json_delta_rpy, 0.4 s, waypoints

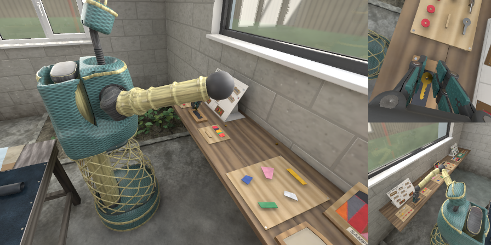R 634 -35 72, 3 42 -91, 100 -8 0, 23. Base. Camera 32 -1070 733, 36 74 -57, 90 -44 1

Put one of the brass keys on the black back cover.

{"arm": {"position": {"x": 0.6, "y": 0.5, "z": -13.8}, "rotation": {"roll": 0.0, "pitch": -0.1, "yaw": 0.0}, "grip": 0.16}, "base": {"forward": 0.3, "left": 0.0, "turn_left": 0.0}}
